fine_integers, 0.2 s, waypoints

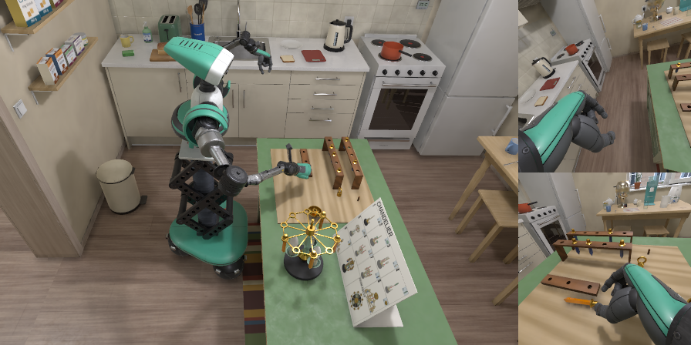R 498 -138 106, 1 67 -75, 100 -3 -1, 13, tips 15 27 125, 15 67 126, 6 44 74, -10 40 66, -21 38 59. L 327 405 380, 13 -22 -97, -87 -50 0, 16, tips 15 -25 124, 15 -69 126, 6 -43 74, -10 -40 66, -22 -39 59. Base. Camera 193 -1431 1278, 5 73 -68, 100 -3 4
49761,-13796,10572,-18270,-17654,-6828,1348,1504,2670,12467,1548,6662,12551,622,4374,7400,-959,4014,6563,-2125,3849,5909,32742,40479,37958,25914,-14943,3428,1589,1547,-2515,12420,1537,-6898,12565,584,-4309,7436,-1003,-4008,6605,-2165,-3936,5933,0,0,0

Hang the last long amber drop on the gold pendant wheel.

50222,-12011,7372,-18357,-17648,-6899,1324,1492,2729,12467,1532,6632,12547,608,4330,7371,-962,4014,6564,-2105,3850,5920,32712,40401,37967,25908,-14945,3435,1616,1520,-2452,12421,1471,-6886,12524,572,-4324,7463,-1007,-4000,6606,-2147,-3955,5938,-1,-6,1
